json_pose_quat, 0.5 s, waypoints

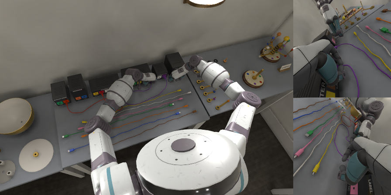R 705 -408 62, 13 3 -99, 6 100 4, 5, tips 24 40 133, 26 76 136, 9 54 93. L 748 -223 35, 6 -16 -98, -9 98 -17, 0, tips 24 -48 133, 27 -68 136, 9 -55 85. Base. Camera 52 148 1269, 42 -21 -88, -33 -94 7
{"right": {"position": [0.705, -0.408, 0.062], "rotation": [0.064, 0.029, 0.997, 0.016], "gripper": 0.005, "thumb": [0.024, 0.040, 0.133], "index": [0.026, 0.076, 0.136], "middle": [0.009, 0.054, 0.093]}, "left": {"position": [0.748, -0.223, 0.035], "rotation": [0.027, -0.046, 0.995, -0.083], "gripper": 0.000, "thumb": [0.024, -0.048, 0.133], "index": [0.027, -0.068, 0.136], "middle": [0.009, -0.055, 0.085]}, "base": [0.000, 0.000, 0.000]}

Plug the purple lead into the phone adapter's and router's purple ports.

{"right": {"position": [0.706, -0.408, 0.062], "rotation": [0.059, 0.034, 0.998, 0.015], "thumb": [0.024, 0.039, 0.134], "index": [0.026, 0.076, 0.135], "middle": [0.009, 0.055, 0.093]}, "left": {"position": [0.753, -0.224, 0.036], "rotation": [0.028, -0.048, 0.995, -0.082], "thumb": [0.024, -0.051, 0.132], "index": [0.028, -0.064, 0.134], "middle": [0.009, -0.055, 0.086]}}
